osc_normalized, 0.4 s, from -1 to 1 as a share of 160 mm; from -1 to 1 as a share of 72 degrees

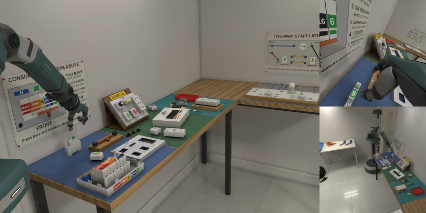R 19 711 133, -31 14 -94, 40 92 0, 39, tips 15 10 124, 15 84 125, 6 44 74. Base. Camera 612 -418 586, -18 93 -31, 98 17 -6

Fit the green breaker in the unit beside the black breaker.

[-0.042, -0.012, -0.039, 0.000, 0.000, 0.007, 0.19, 0.000, 0.000, 0.000, 0.000, 0.000, 0.000, 0.000, 0.000, 0.000, 0.003, 0.000, -0.001]
